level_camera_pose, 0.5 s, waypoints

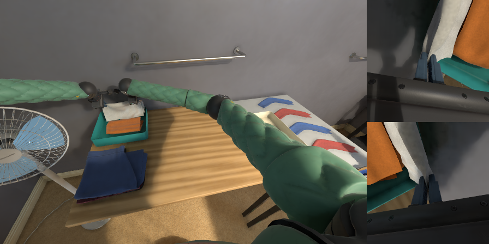R -324 550 781, -11 84 53, -17 -54 82, 6. L -520 550 741, -11 84 53, 17 55 -82, 5. Base. Camera 1494, 0 69 72, 100 -1 0
R419637445489584553483446582006 L370637435489584553517555418005 B500500500

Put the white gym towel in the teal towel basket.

R423656425491590543482456588004 L374656415491590543519544412004
